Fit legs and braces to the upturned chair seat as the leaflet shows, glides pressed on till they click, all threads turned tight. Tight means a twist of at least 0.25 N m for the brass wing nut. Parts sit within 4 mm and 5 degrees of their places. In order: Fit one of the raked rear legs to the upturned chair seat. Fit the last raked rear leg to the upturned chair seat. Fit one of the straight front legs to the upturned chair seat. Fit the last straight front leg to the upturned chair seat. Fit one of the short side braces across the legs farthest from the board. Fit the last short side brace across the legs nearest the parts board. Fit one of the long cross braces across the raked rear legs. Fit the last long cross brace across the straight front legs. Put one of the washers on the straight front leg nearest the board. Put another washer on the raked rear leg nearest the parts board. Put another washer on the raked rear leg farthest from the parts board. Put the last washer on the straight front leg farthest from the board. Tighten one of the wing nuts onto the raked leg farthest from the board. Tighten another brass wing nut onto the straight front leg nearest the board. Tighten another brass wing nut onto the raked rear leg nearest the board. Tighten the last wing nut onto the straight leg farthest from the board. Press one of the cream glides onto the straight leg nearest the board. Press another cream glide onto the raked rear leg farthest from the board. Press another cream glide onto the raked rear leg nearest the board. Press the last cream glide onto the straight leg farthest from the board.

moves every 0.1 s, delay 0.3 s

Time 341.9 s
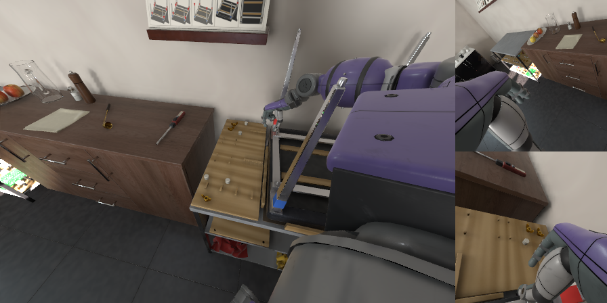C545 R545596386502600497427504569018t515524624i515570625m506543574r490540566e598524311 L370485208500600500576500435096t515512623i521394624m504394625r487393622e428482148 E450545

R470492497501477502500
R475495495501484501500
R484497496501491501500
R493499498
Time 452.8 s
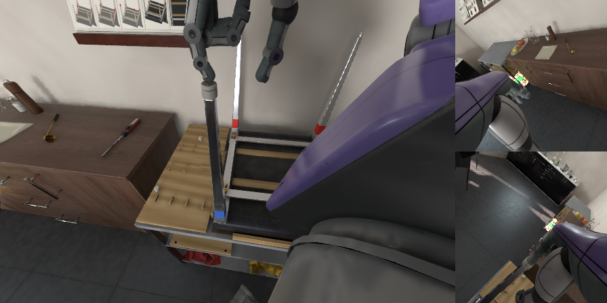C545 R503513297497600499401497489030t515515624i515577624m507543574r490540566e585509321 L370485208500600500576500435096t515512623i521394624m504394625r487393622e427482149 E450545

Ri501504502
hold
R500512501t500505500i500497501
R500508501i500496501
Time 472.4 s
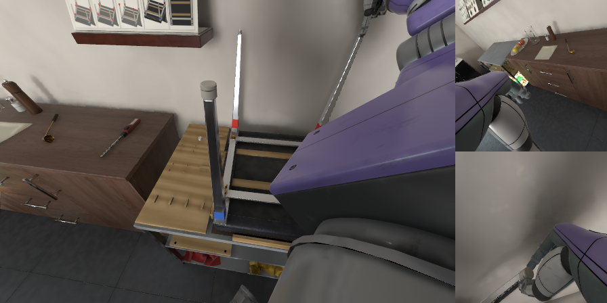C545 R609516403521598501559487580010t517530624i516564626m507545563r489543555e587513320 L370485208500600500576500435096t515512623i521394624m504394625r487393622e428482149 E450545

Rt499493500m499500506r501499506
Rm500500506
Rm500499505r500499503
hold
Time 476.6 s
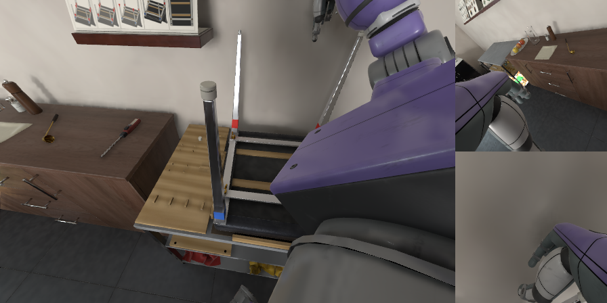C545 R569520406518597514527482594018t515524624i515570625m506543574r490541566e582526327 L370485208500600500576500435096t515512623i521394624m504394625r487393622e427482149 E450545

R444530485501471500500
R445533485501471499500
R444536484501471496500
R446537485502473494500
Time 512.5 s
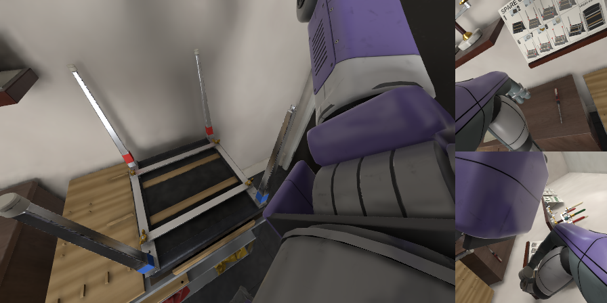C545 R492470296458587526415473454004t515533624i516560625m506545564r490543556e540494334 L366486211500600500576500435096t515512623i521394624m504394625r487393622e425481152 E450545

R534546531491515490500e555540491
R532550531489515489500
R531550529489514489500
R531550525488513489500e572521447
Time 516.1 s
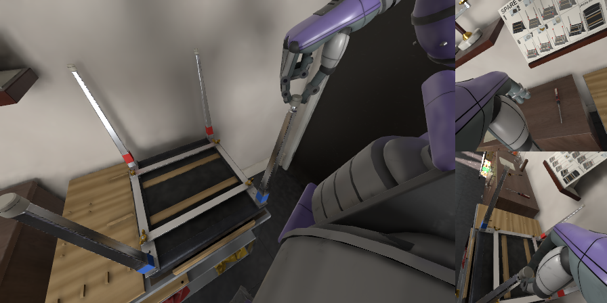C545 R532531318500600500400500504005t515532625i516561625m506544565r490542558e607530296 L366486211500600500576499435096t515512623i521394624m504394625r487393622e425481152 E450545

R500503500
R500504500
R500504500
hold
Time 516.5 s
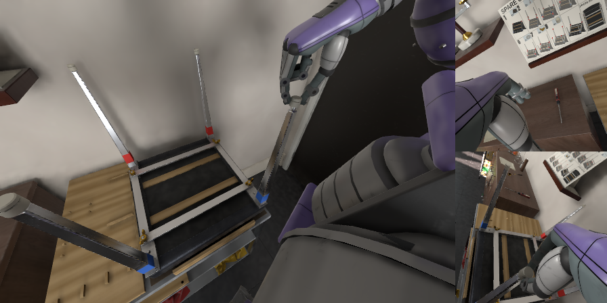C545 R532531318500600500400500504005t515532625i516561625m506544565r490542558e607531296 L366486211500600500576499435096t515512623i521394624m504394625r487393622e425481152 E450545

hold
hold
Rt500503499i500497499
Rt499500500i500499500
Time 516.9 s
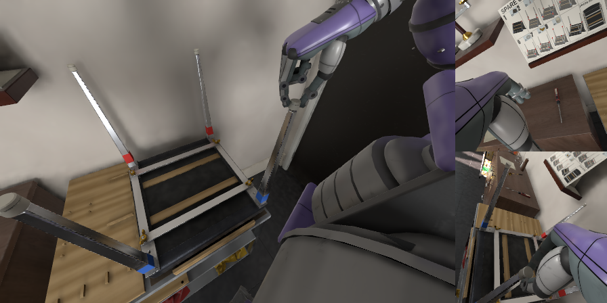C545 R532533318500600500400500504005t515532625i516561625m506544565r490542558e607531295 L366486211500600500576499435096t515512623i521394624m504394625r487393622e425481152 E450545

Rt500499500i500501500
R500500500t500498500i500502500
Rt500498500i500502500
Rt500497500i499503500
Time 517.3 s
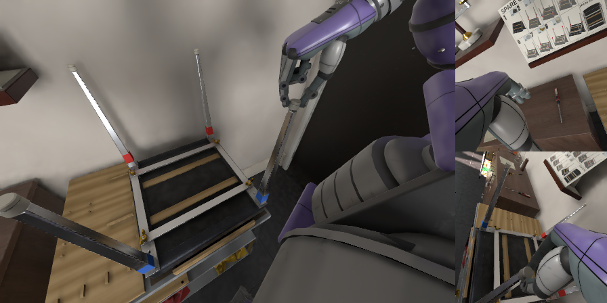C545 R532533318500600500400500504006t515532625i515561626m506545565r490542558e607531295 L366486211500600500576499435096t515512623i521394624m504394625r487393622e425481152 E450545

Rt500492500i499508500m500499503r500499503
Rt501488500i500513500m500499505r500499505
Rt500488500i500512500m500501504r500499505
Rm500501504r500499505
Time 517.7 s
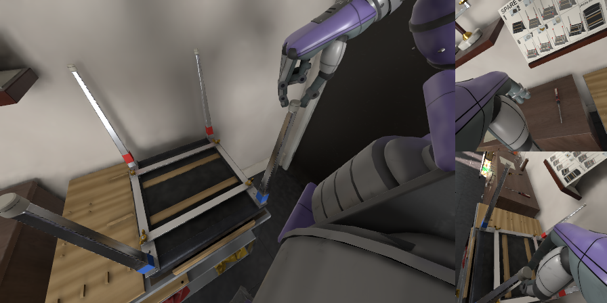C545 R532533318500600500400500504011t515529625i515564625m506545565r490542558e607531295 L366486211500600500576499435096t515512623i521394624m504394625r487393622e425481152 E450545

Rm500500505
Rm500499504
hold
hold
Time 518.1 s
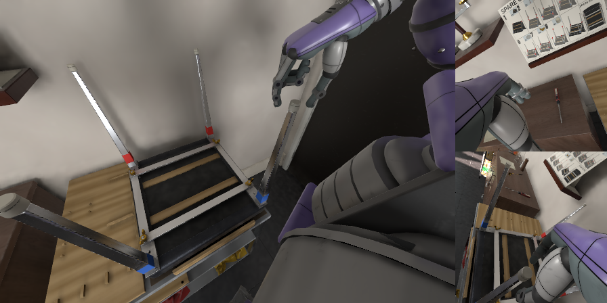C545 R532533318500600500400500504030t515516625i515578625m506545571r490540565e607531295 L366486211500600500576499435096t515512623i521394624m504394625r487393622e425481152 E450545

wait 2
R500498500
R500494500
R501490500
R502489499
R506490499
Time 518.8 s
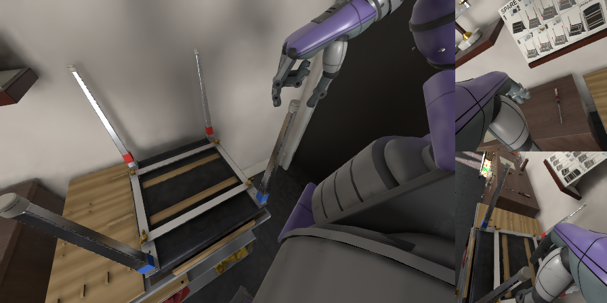C545 R532532318500600500400500504030t515515625i515578625m506544574r490540566e607531295 L366486211500600500576499435096t515512623i521394624m504394625r487393622e425481152 E450545

R512493498
R516497498
R517500498
R513503498
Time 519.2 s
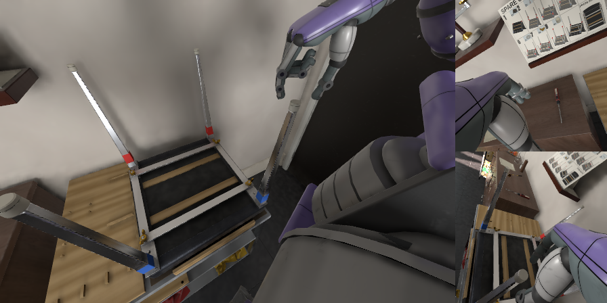C545 R533528317500600500400500504030t515515625i515578625m506544574r490540566e606530297 L366486211500600500576499435096t515512623i521394624m504394625r487393622e425481152 E450545

R506506499
R502508500
R500508500e501506497
R500509500
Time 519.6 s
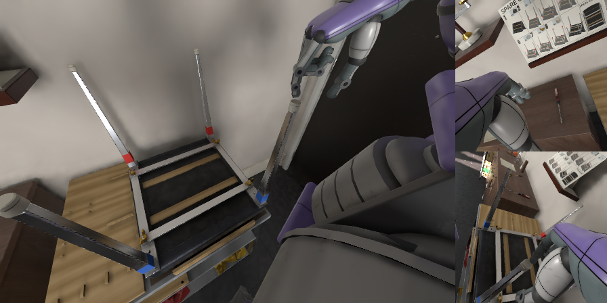C545 R540528317500600500400500504030t515515625i515578625m506544574r490540566e608532292 L366486211500600500576499435096t515512623i521394624m504394625r487393622e425481152 E450545

R500511501
R501513501
R501515501i501501501
R501515501
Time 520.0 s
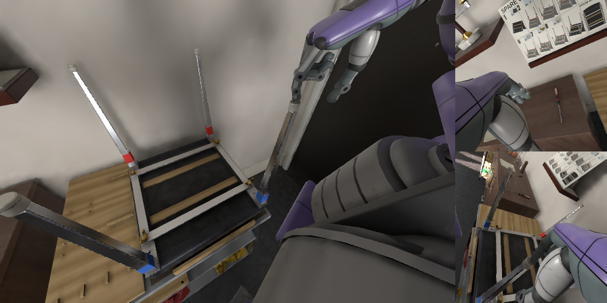C545 R540529316498600501400498504031t515515625i514578625m506544574r490540566e609533291 L366486211501600500576499435096t515512623i521394624m504394625r487393622e425481152 E450545

hold
hold
R501510501t500495500i501507502
R501505501t501494500i502509502
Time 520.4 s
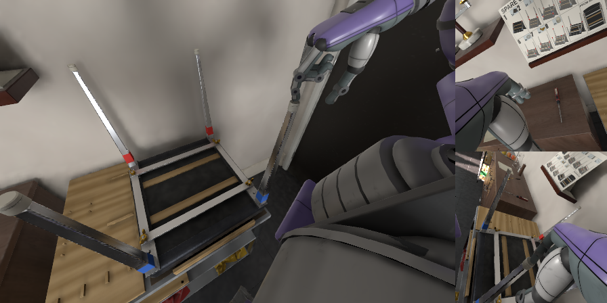C545 R540530317495600501400495504030t515515625i514578624m506544574r490540566e609535290 L366486211500600500576500435096t515512623i521394624m504394625r487393622e425481153 E450545

R500500501i502510502
R498495502t500498500i501510501
R494488507499502497500i501508500
R491483516499505498500i500499499
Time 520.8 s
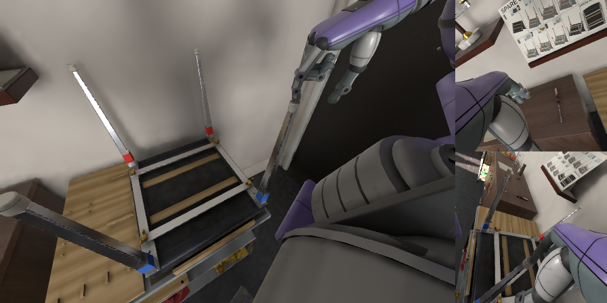C545 R540529317496600501400496504035t515511625i515579626m506544574r490540566e609534290 L366486211501600500576499435096t515512623i521394624m504394625r487393622e425481153 E450545

R485488534499511499500i499496499
R482497550499517499500e486487527
R486500560500521500500e486490525
R492498560501522500500
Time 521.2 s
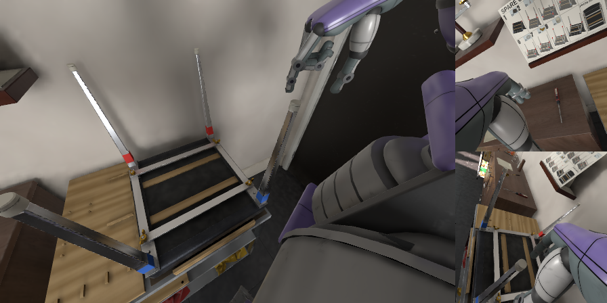C545 R538525320500600500400500507041t515509625i516588626m506544574r490540566e607529296 L366486211500600500576500435096t515512623i521394624m504394625r487393622e425481152 E450545

R498497550502517500500i500499500
R502499536502510500500
R502500520502505500500
hold
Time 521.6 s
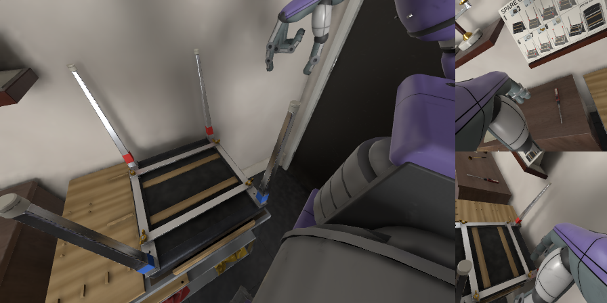C545 R533524342500600498406501534040t515509625i515585626m506544574r490540566e601525306 L366486211500600500576500435096t515512623i521394624m504394625r487393622e425481152 E450545

hold
hold
hold
hold
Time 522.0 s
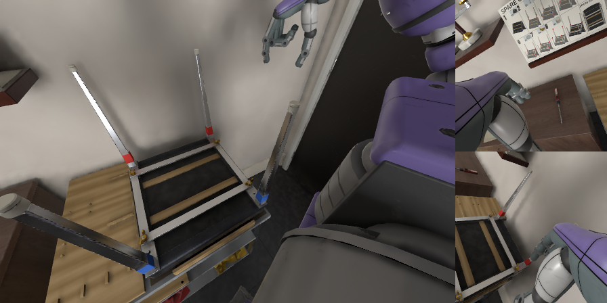C545 R533524352500600499409500542039t515509625i515584626m506544574r490540566e599524310 L366486211500600500576499435096t515512623i521394624m504394625r487393622e425481152 E450545

hold
hold
hold
hold
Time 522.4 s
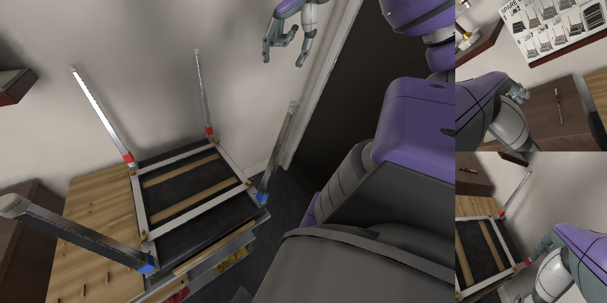C545 R533524352500600500409500542039t515509625i515584626m506544574r490540566e599524309 L366486211500600500576499435096t515512623i521394624m504394625r487393622e425481152 E450545

hold
hold
hold
hold
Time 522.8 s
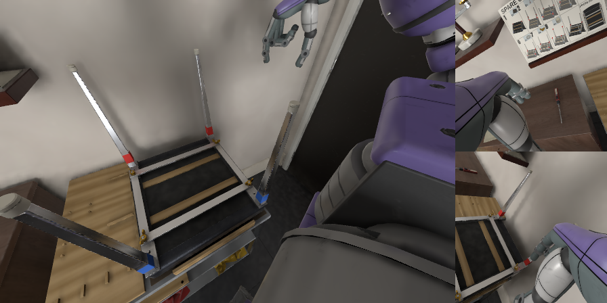C545 R533524352500600500409500542039t515509625i515584626m506544574r490540566e599524309 L366486211500600500576499435096t515512623i521394624m504394625r487393622e425481152 E450545

done
